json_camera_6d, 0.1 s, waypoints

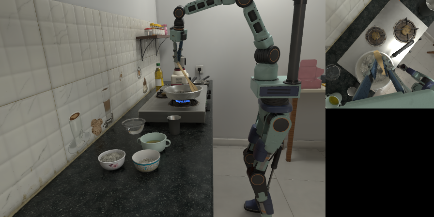R 95 -322 1463, -1 84 54, 72 -37 59, 20. Base. Camera 501, -6 -95 -29
{"arm": {"position": [0.095, -0.322, 1.463], "rotation": [-0.695, -0.390, 0.604, 0.719, -0.367, 0.590], "gripper": 0.020}, "base": [0.000, 0.000, 0.000]}

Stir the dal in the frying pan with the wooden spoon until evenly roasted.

{"arm": {"position": [0.080, -0.345, 1.492], "rotation": [-0.648, -0.520, 0.557, 0.760, -0.385, 0.524], "gripper": 0.000}, "base": [0.000, 0.000, -0.001]}
